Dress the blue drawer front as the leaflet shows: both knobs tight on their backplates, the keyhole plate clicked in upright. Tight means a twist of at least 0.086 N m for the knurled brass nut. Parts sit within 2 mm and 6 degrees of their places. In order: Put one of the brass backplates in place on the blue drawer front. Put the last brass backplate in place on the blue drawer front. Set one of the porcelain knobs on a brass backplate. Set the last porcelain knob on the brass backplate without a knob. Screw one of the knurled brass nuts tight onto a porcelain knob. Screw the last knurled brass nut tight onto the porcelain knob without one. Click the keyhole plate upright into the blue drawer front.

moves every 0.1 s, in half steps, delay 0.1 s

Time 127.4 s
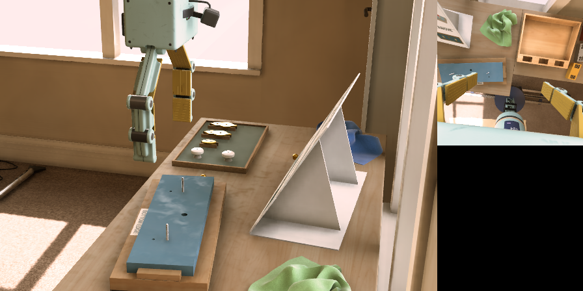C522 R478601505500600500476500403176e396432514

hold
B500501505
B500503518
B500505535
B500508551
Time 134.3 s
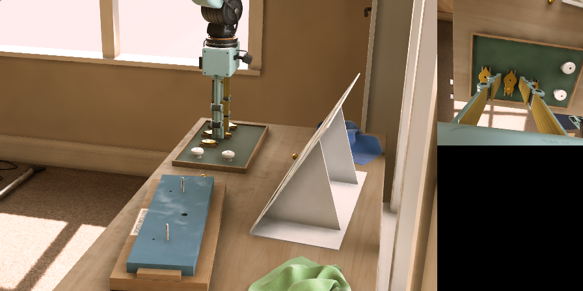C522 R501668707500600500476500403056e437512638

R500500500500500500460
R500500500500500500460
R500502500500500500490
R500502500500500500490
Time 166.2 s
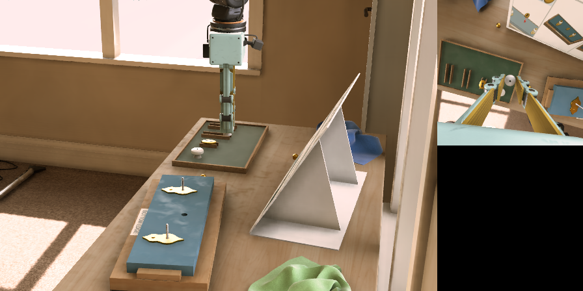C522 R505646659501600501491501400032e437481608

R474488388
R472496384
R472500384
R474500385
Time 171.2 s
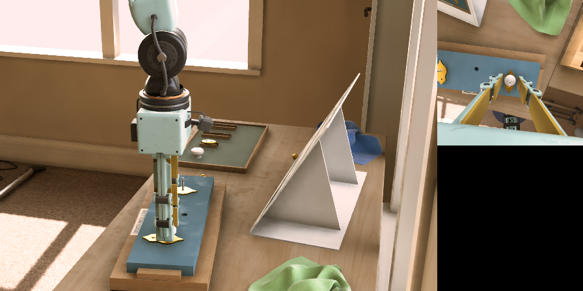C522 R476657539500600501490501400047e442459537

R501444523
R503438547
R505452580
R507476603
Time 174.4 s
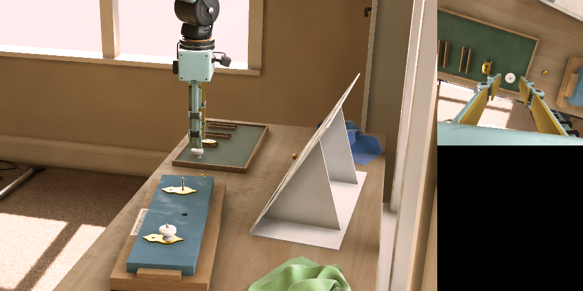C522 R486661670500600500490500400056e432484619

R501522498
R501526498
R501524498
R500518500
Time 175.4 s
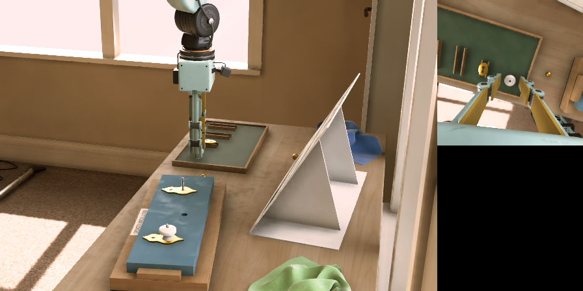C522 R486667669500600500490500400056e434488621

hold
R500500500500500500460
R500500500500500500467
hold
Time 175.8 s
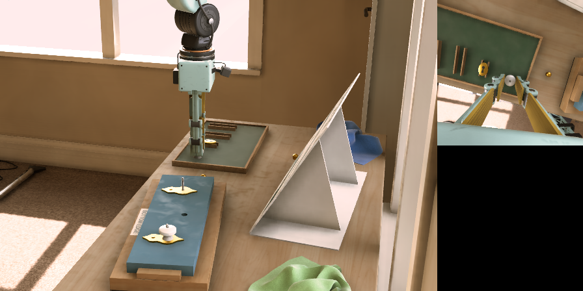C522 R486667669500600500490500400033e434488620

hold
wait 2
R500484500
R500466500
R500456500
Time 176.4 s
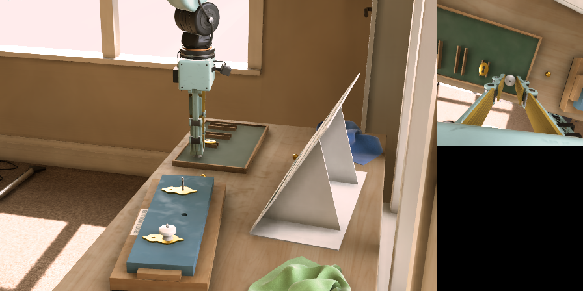C522 R486665669500600501490501400032e434487620

R500462500
R500478500
R500490500
hold
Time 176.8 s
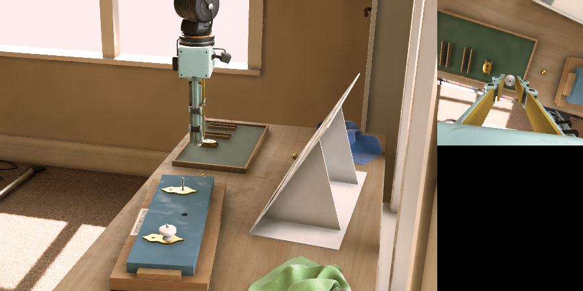C522 R486658669500600501490501400032e431482618

hold
R500484500
R500466497
R499440484
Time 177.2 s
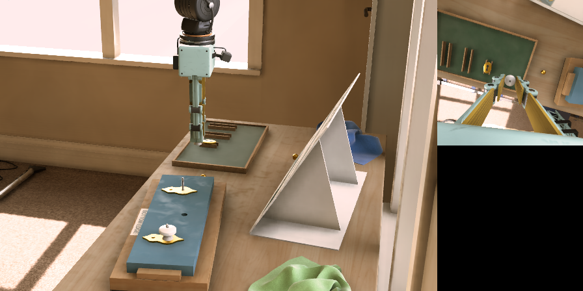C522 R486656669500600501490501400032e431482617

R499430467
R495442432
R494468402
R494488388
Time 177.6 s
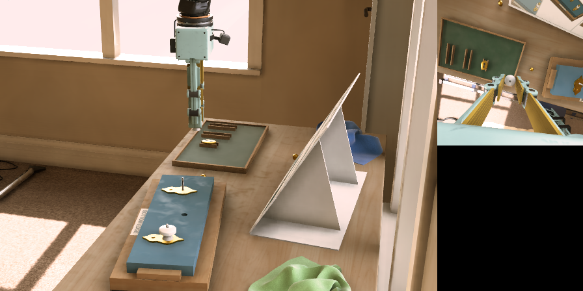C522 R485644659501600501490501400032e426472609

R492494384
R492500384
R493500387
R493502387
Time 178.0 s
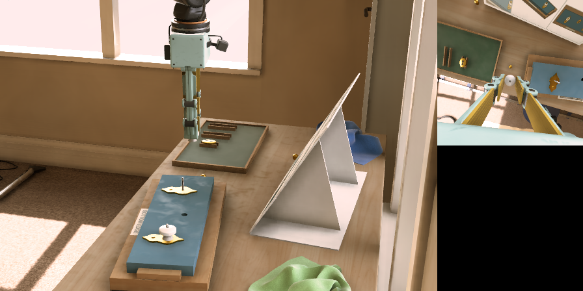C522 R483643635501600502490502400032e426463595

R491500385
R492502384
R493502387
R494506395
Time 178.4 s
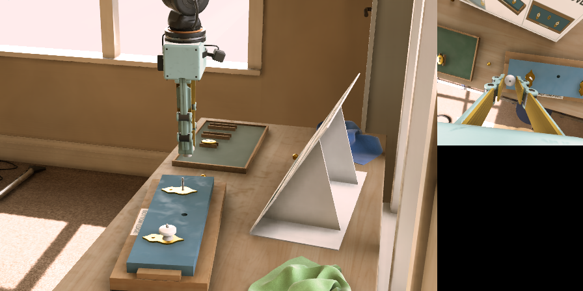C522 R482643610501600503490503400032e428458581

R495510410
R496520443
R497524473
R499518492
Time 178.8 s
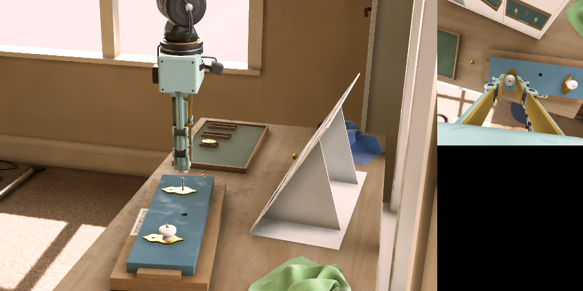C522 R480646594500600502490502401032e430456571

hold
hold
R502502501
hold
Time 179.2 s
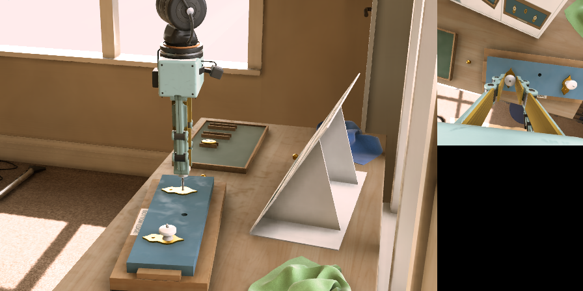C522 R480647594500600500490500400032e431457572

hold
R499504502
R499508502
R499510502
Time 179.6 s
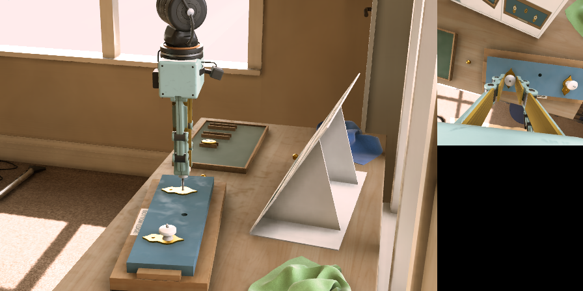C522 R480648594500600500490500400032e432458572

R500508500
hold
hold
hold
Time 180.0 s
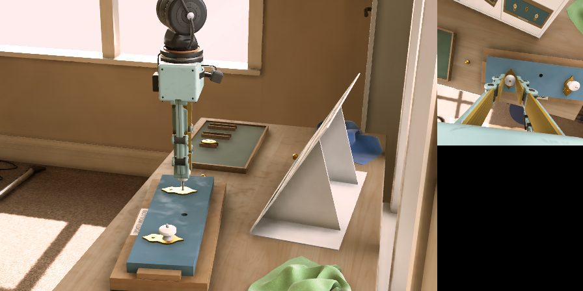C522 R480649594500600500490500400032e433459573

R500500500
hold
R500506500
R500514500
R500522500
R500526500
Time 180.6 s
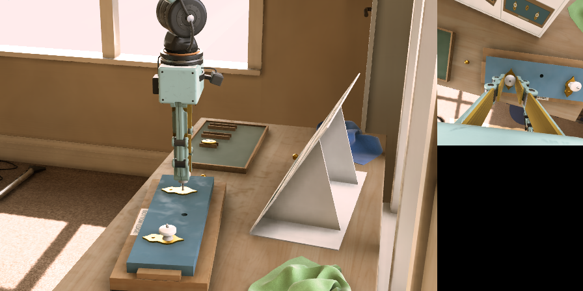C522 R480651594500600500490500400032e434459573

R500524500
R500520500
R500512500
hold
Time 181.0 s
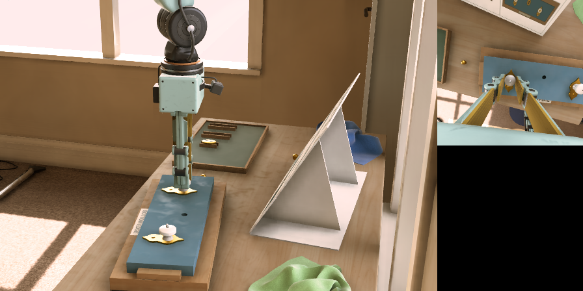C522 R480656594500600500490500400032e437463575

hold
R500502500500500500514
hold
hold
hold
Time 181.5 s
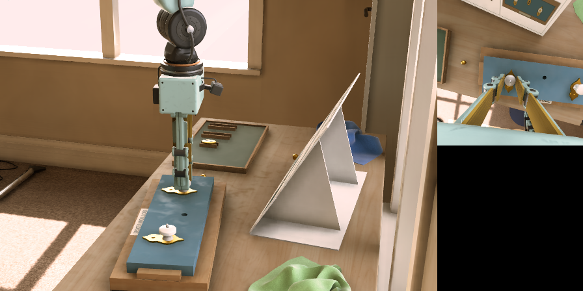C522 R480656594500600501490501400042e438463575

hold
hold
R500482500
R499462504
R505442528500496500500
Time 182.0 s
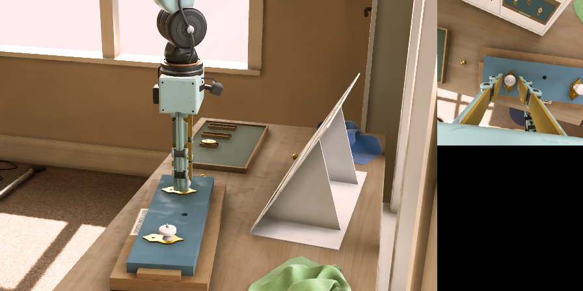C522 R480655594500600501490501400047e437462575

R514438557500494500500
R520456588499494502500
R524478611499492502490
R526498622500492500500
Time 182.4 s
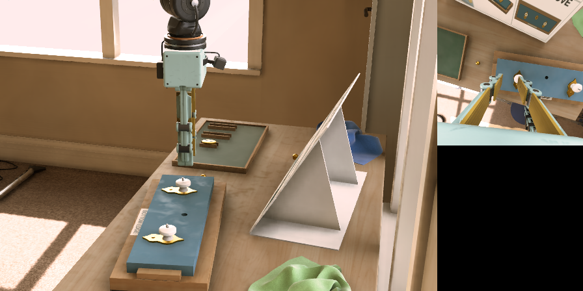C522 R483643605500600501494501400047e429457577

R526506622501492498500
R524524613503492500500
R524548603503494500500
R515574568504496498500
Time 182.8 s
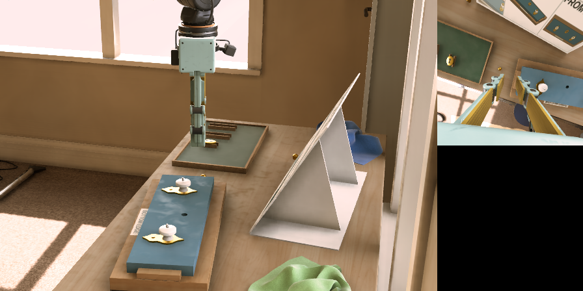C522 R488645630500600499500499400037e430465592

R505588531504496498500
R500580507
R499556502
R500526500
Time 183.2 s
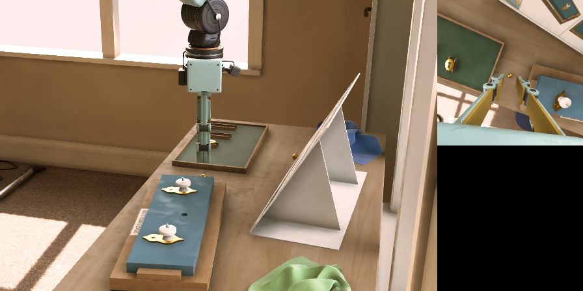C522 R491661639499600498502498400037e438478603

hold
hold
hold
R501510498
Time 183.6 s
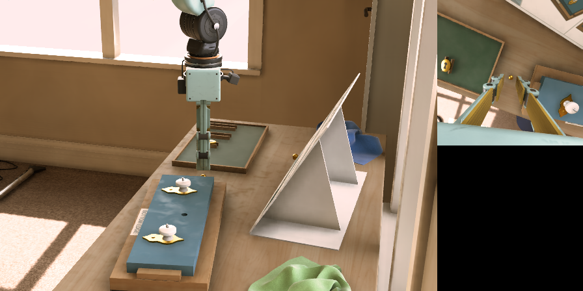C522 R491664639500600500502500400037e439479603

R500520497
R500530497
R501532498
R501530498
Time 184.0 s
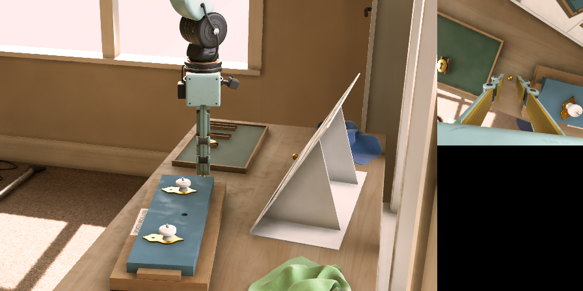C522 R490668639500600500502500400037e441482604

R500524497
R498512499
hold
hold
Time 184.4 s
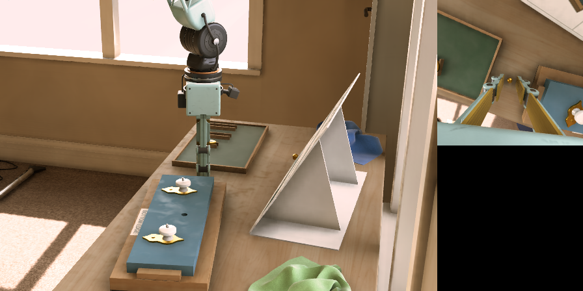C522 R490673638500600500502500400037e443485605

R500498500500500500463
hold
hold
hold
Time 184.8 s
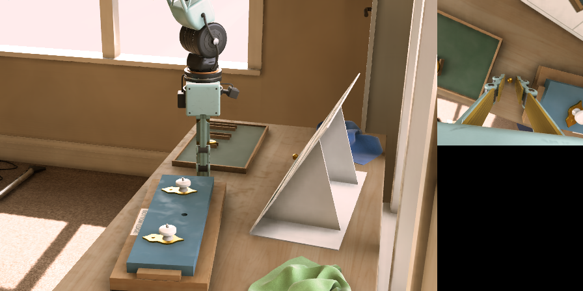C522 R490673638500600500502500400025e443485605

hold
hold
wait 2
R500488500
R500472500
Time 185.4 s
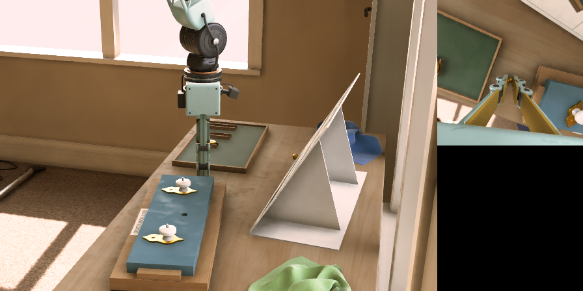C522 R490673638500600500502500400014e443485605

R500452500
R500442500
R500450500
R500464500
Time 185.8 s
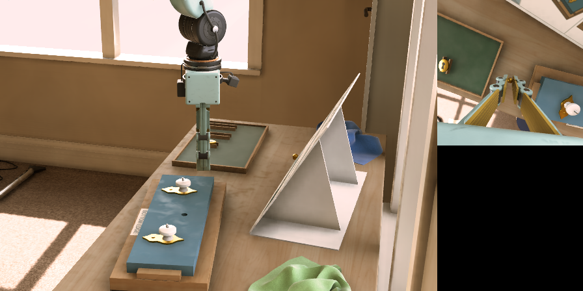C522 R490664638501600500502500400014e439479602

R500484500
hold
hold
hold
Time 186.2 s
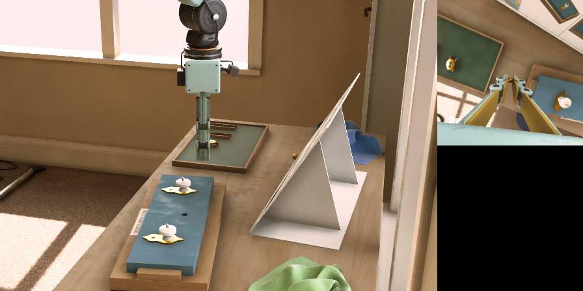C522 R490659638500600500502500400014e437476601

R500482500500492500500
R501464498500480500500
R498440486500464500500
R495432472500448500500
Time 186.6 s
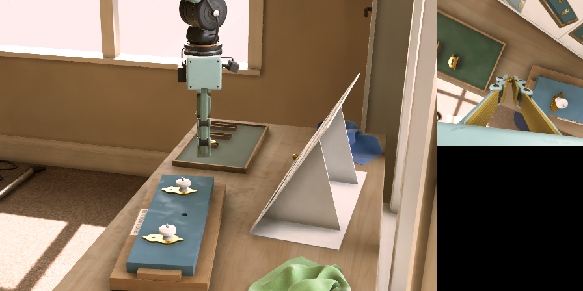C522 R491655638500600500509500400014e435473600

R491442447500436503500
R489466426499432502500
R491488410499432502500
R485492403499430502500
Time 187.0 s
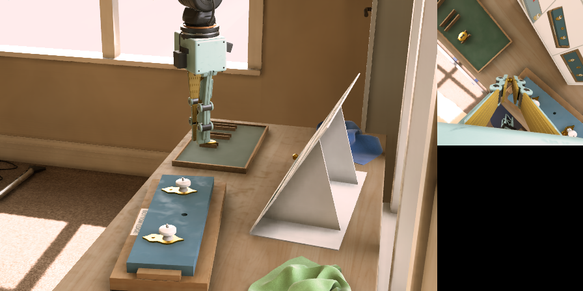C522 R489644628501600501551501414014e430463590

R487498402497432500500
R485500403494432501500
R487502405494434501500
R487500405496434502500
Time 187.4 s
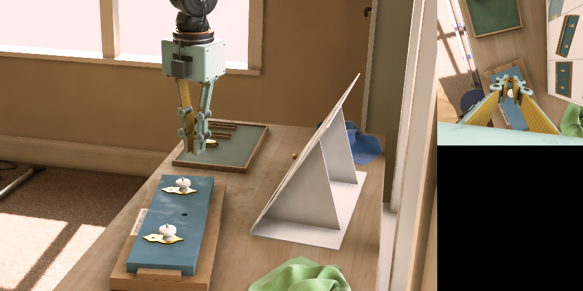C522 R486643607501600502587500450014e430458578

R485500403497434500500
R487500405497432500500
R487500405496432499500
R487500405496434499500
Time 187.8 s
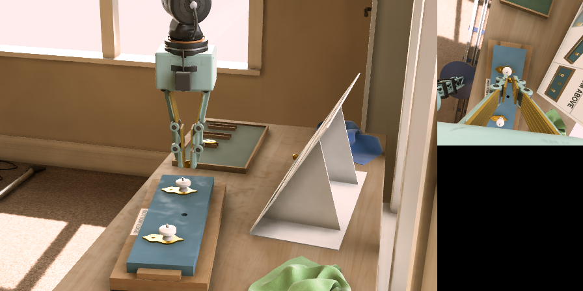C522 R483643587500600502600500498014e430454566

R487502405496434499500
R487502405494432501500
R487500405494432501500
R486500406494434501500
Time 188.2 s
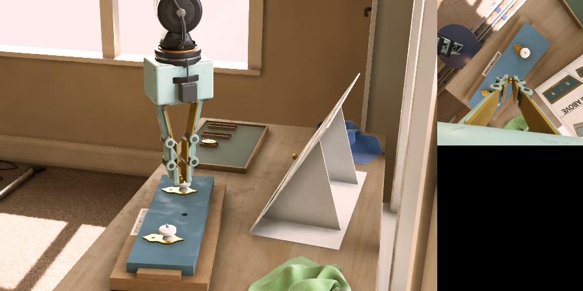C522 R480643567500600502588499547014e430452553

R488504407497434500500
R489508416497434500500
R490512424496438499500
R491516444496446499500
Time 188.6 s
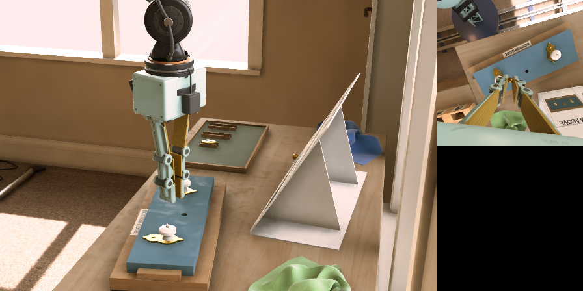C522 R477644548500600502555498583014e431450541

R494524467494454501500
R498526486496462502500
R501526496497470500500
R501518498498480499500
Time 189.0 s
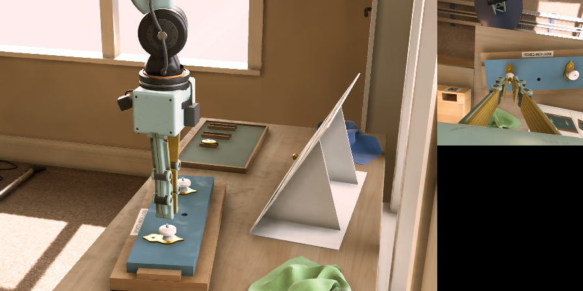C522 R476648539499600500523500597014e434453536

hold
hold
hold
hold
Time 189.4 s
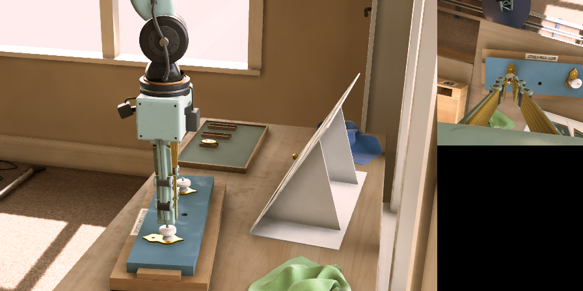C522 R476650539500600500514500599014e436454537

R500504500
R500508500
R500508500
R500506500
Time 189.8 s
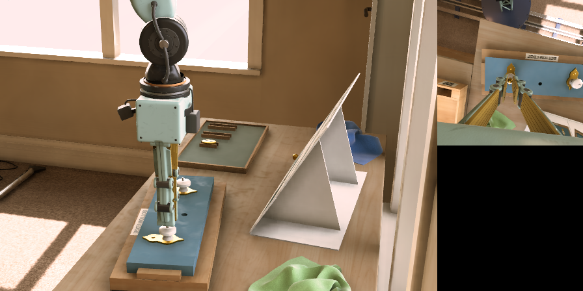C522 R476651539500600500515500599014e437455537

R500506500
R500506500
R500504500
hold
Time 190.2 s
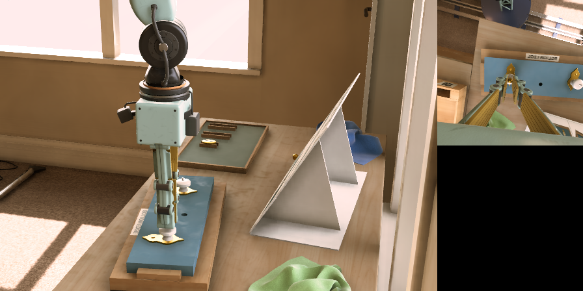C522 R476652539500600500514500599014e438456537

hold
R500502500500534500500
R500502500500568500500
R500502500500584500500
R500502500500584500500
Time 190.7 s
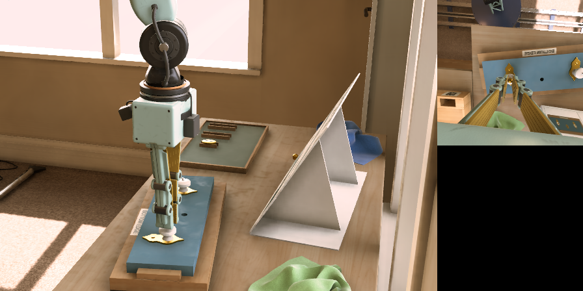C522 R476652539500600500531500595014e438456537

R500502500500584500500
R500502500500584500500
R502502501500584500500
R502502501500584500500
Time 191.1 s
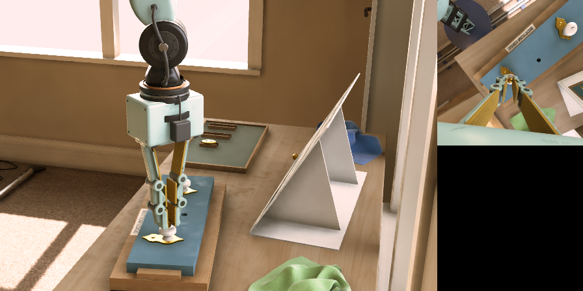C522 R475652539500600500585500553014e438456537

R502502501500584500500
R502502501501582498500
R502502501500584500500
R502502501500584500500
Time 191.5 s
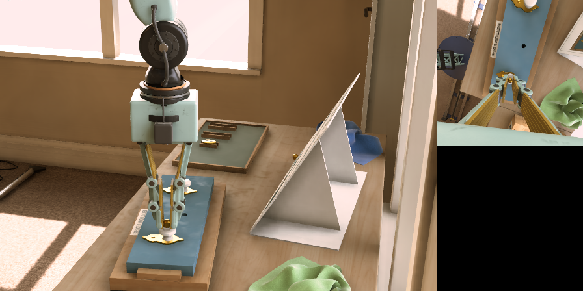C522 R475652539500600500600500494014e438456537

R502502501500584500500
R502502501501584498500
R502502501501584498500
R503502500501582498500
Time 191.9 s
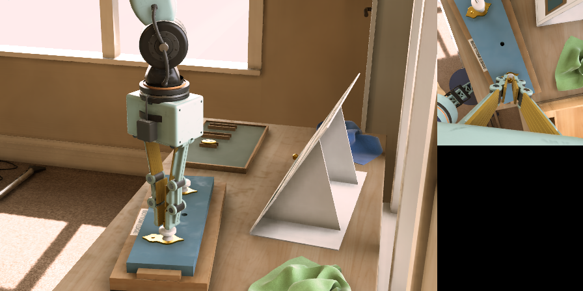C522 R475652539500600500577500436014e438456537

R503502500500582500500
R503502500500584500500
R502502501500584500500
R503502500500582500500
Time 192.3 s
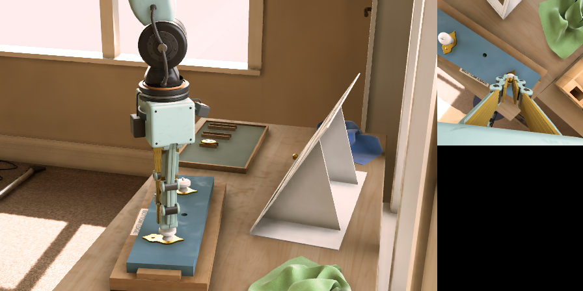C522 R475652539500600500526500403014e438456537

R503502500501582498500
R503502500501582498500
R503502500500580500500
R503502500500580500500
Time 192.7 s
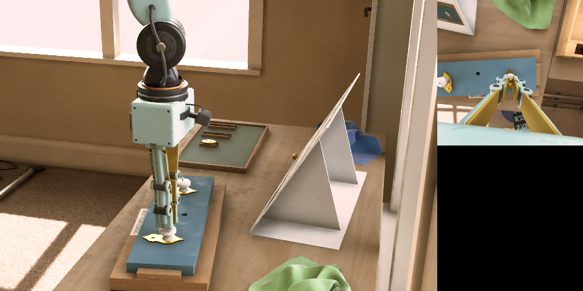C522 R475652539501600500466500406014e438456537

R503502500500580500500
R503502500501580498500
R503502500500580500500
R503502500498580499500
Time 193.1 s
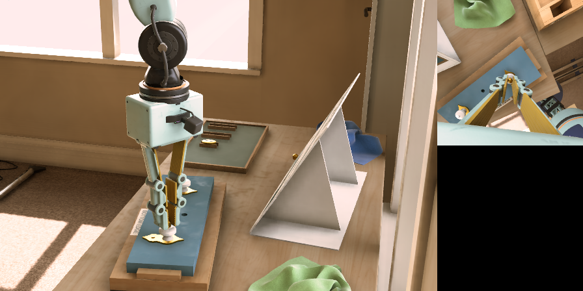C522 R475653539500600501419500442014e438456537

R503502500498580499500
R503502500501580498500
R501502498501582498500
R501502498500582500500
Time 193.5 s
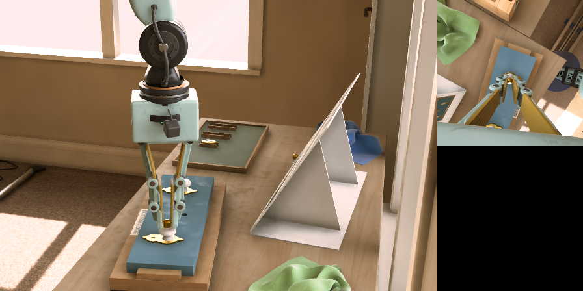C522 R475653539500600500400500497014e438456537

R501502498500582500500
R501502498500582500500
R501502498498584499500
R501502498498584499500
